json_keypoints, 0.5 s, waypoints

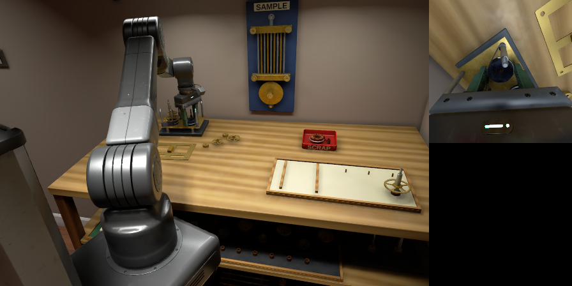R 671 371 54, 0 0 -100, -100 8 0, 54. Base. Camera -240 -450 592, 70 54 -47, 58 -81 -8
{"arm": {"points": [670.9, 370.8, 174.4, 707.4, 368.0, 54.3, 633.9, 373.8, 54.4]}, "base": [0.0, 0.0, 0.000]}

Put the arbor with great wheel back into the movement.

{"arm": {"points": [670.4, 370.6, 174.0, 712.7, 367.4, 54.1, 628.2, 373.7, 54.0]}, "base": [0.0, 0.1, 0.000]}
